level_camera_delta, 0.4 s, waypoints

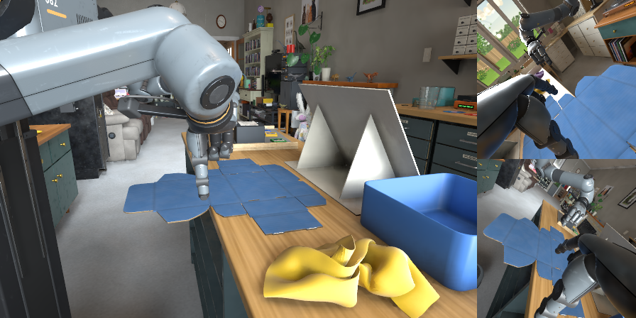R -52 159 489, 1 97 25, 4 -25 97, 71, tips 17 -13 122, 29 105 124, 6 44 75, -13 40 67. L -47 161 807, 0 97 -25, -3 25 97, 71, tips 17 13 122, 29 -105 124, 6 -44 75, -13 -40 67. Base. Camera 1096, 0 27 96, 100 1 0

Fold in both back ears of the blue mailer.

R499500500500500500499t500500500i500500500m500499501r500500500 L499500500500500500499t500500500i500500500m500501501r500500500 B513501595
